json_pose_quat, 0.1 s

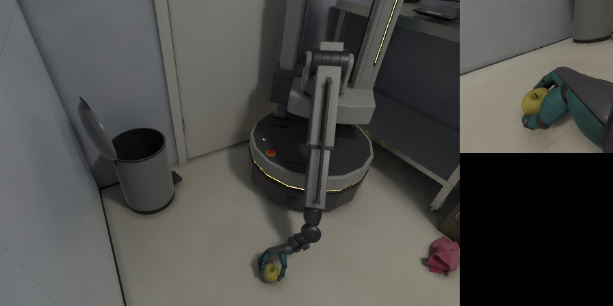R 667 -64 39, 77 -8 -63, -4 -100 8, 55, tips 16 8 123, 21 77 123, 4 80 123, -13 76 120, -28 78 107. Camera 1228 -55 1095, -74 -23 -64, -30 96 0
{"arm": {"position": [0.667, -0.064, 0.039], "rotation": [0.044, 0.903, -0.003, 0.428], "gripper": 0.055, "thumb": [0.016, 0.008, 0.123], "index": [0.021, 0.077, 0.123], "middle": [0.004, 0.080, 0.123], "ring": [-0.013, 0.076, 0.120], "little": [-0.028, 0.078, 0.107]}}

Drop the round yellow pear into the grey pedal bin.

{"arm": {"position": [0.667, -0.064, 0.042], "gripper": 0.038, "thumb": [0.016, 0.034, 0.118], "index": [0.021, 0.060, 0.121], "middle": [0.004, 0.073, 0.122], "ring": [-0.013, 0.072, 0.119], "little": [-0.028, 0.075, 0.107]}}
